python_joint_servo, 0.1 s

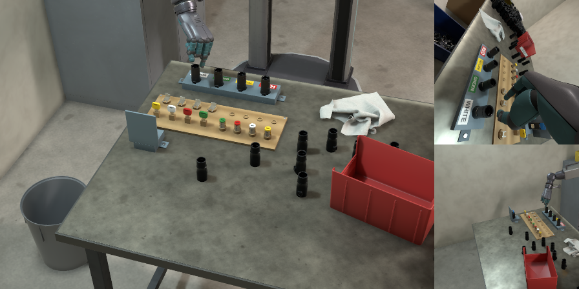R joints 19 80 153 39 -64 -99, 725 -119 96, 24 -12 -96, 46 89 0, 9, tips 15 28 122, 15 68 123, 6 36 87, -9 31 78, -18 32 70. Torso joints 676. Base. Camera 2237 465 1192, -71 -25 -66, -31 95 -3
arm.servo_j([0.326, 1.388, 0.153, 0.674, -1.121, -1.733])
arm.gripper.move(0.009)
arm.move_thumb(0.015, 0.028, 0.122)
arm.move_index(0.015, 0.068, 0.123)
arm.move_middle(0.006, 0.036, 0.087)
arm.move_ring(-0.009, 0.031, 0.078)
arm.move_little(-0.018, 0.032, 0.070)
torso.move(0.676)
base.move(0.000, 0.000, 0.000)

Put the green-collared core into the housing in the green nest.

arm.servo_j([0.221, 1.376, 0.155, 0.546, -0.866, -1.386])
arm.gripper.move(0.011)
arm.move_thumb(0.015, 0.027, 0.122)
arm.move_index(0.015, 0.069, 0.123)
arm.move_little(-0.018, 0.033, 0.070)
